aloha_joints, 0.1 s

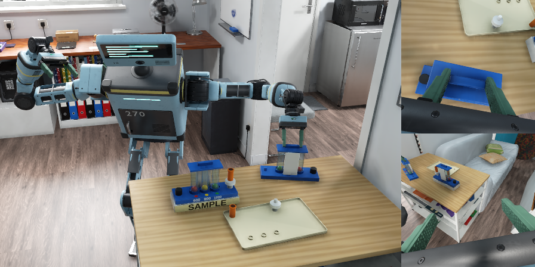R joints 65 75 39 132 -54 85 -2, 305 -297 423, 58 70 -42, 81 -53 25, 110. L joints 137 122 -90 103 -83 69 -20, 330 678 156, 62 1 -79, 1 -100 -1, 59. Torso joints 337. Base. Camera 1865 409 975, -89 -7 -46, -9 100 1
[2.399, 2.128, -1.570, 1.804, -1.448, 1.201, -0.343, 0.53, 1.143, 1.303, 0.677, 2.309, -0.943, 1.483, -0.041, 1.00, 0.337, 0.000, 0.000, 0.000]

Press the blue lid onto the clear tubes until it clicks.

[2.394, 2.128, -1.583, 1.805, -1.453, 1.192, -0.344, 0.42, 1.143, 1.306, 0.674, 2.310, -0.943, 1.479, -0.041, 1.00, 0.337, 0.000, 0.000, 0.000]
